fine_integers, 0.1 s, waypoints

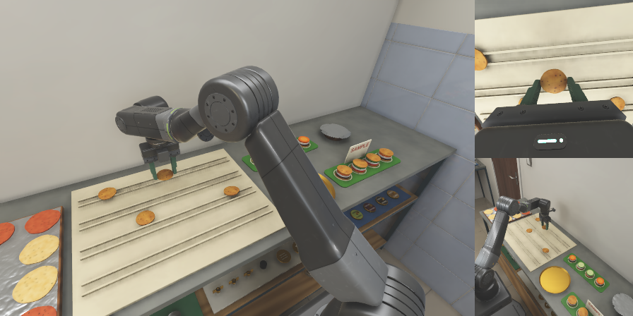R 682 217 78, 0 0 -100, 0 -100 0, 54. Base. Camera 44 319 601, 69 -41 -60, -49 -87 3
68197,21688,7831,-31409,35,-3,5419,0,0,0

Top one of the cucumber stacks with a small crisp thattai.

68135,16347,8141,-31441,57,-14,5304,6,-19,3
